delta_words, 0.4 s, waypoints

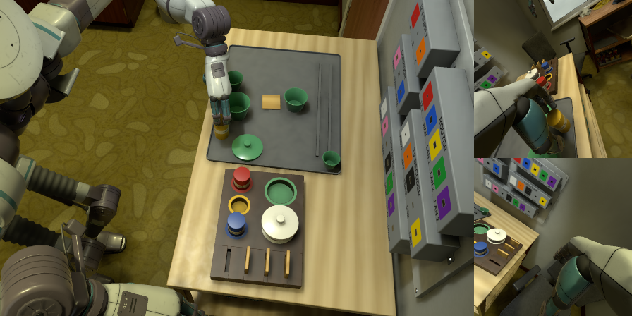R -135 739 146, 0 100 0, 99 0 -12, 119, tips 21 -14 152, 30 130 154, 6 130 155. L -64 955 789, 0 100 0, -26 0 96, 64, tips 21 -16 153, 34 -100 154, 9 -101 155. Base. Camera 1060, 0 84 54, 100 1 0

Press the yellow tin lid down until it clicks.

R right 0 L left 4 down 9 away 17 tipaway 0 open 1t500501500i500500500m500500500 B500500500
